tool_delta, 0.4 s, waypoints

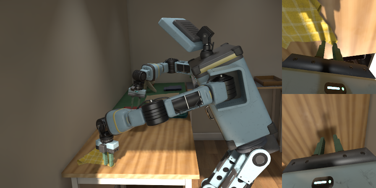R -67 479 1736, -20 98 -4, -97 -19 15, 28. L -200 632 1260, -2 100 2, 85 3 -53, 24. Base. Camera 1430, -1 22 98, 100 6 0

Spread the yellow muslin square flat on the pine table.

R500500500 L500500507500500500500 B500500500
